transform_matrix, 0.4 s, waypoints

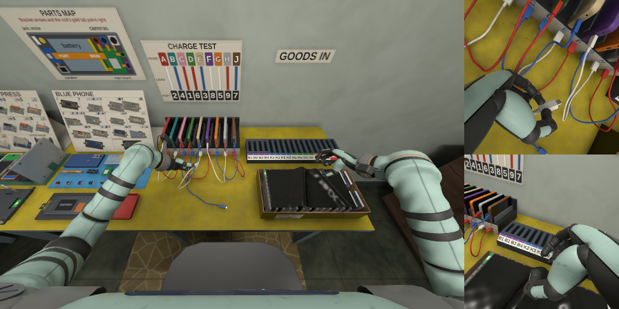R 380 -281 1015, 2 57 -82, 100 -4 0, 14, tips 14 21 90, 14 58 92, 5 37 63. L 440 147 920, 0 -94 -35, -38 -32 87, 2, tips 16 -28 90, 16 -49 91, 5 -38 53. Base. Head 0 49. Camera 98 -1 1442, 62 0 -79, 0 -100 0
right matrix: 0.035 0.999 0.023 0.380 0.818 -0.042 0.574 -0.281 0.574 -0.001 -0.819 1.015; gripper: 0.014; thumb: 0.014 0.021 0.090; index: 0.014 0.058 0.092; middle: 0.005 0.037 0.063
left matrix: 0.927 -0.376 0.000 0.440 -0.132 -0.323 -0.937 0.147 0.352 0.868 -0.349 0.920; gripper: 0.002; thumb: 0.016 -0.028 0.090; index: 0.016 -0.049 0.091; middle: 0.005 -0.038 0.053
base: 0.000 0.000 0.000
head: -0.003 0.850

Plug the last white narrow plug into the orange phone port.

right matrix: 0.035 0.999 0.023 0.380 0.818 -0.042 0.574 -0.281 0.575 -0.001 -0.818 1.014; index: 0.014 0.058 0.091
left matrix: 0.947 -0.229 0.224 0.477 0.159 -0.272 -0.949 0.116 0.278 0.935 -0.222 0.918; gripper: 0.001; thumb: 0.017 -0.045 0.080; index: 0.018 -0.033 0.080; middle: 0.005 -0.037 0.053
